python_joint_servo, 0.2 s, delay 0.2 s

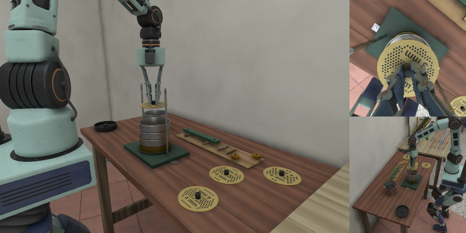R joints -53 10 -38 116 8 56 -38, 406 124 218, 0 0 -100, 76 -65 0, 13. Torso joints 320. Base. Camera -24 -561 373, 59 76 -27, 79 -62 -2
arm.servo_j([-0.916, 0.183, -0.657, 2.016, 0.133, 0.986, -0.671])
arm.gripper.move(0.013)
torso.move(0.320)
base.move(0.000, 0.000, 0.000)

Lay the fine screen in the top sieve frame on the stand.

arm.servo_j([-0.891, 0.262, -0.644, 2.085, 0.208, 0.852, -0.737])
arm.gripper.move(0.000)
